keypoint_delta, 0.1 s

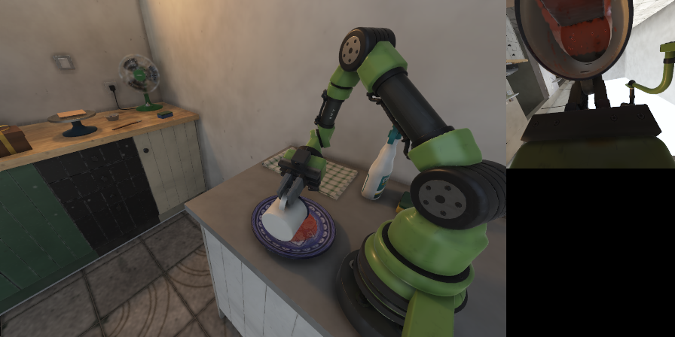R 74 268 328, -54 43 -72, 80 0 -60, 13. Camera 429, 0 53 85, 100 0 0

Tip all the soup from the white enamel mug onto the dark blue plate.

R510514513505474485485475500
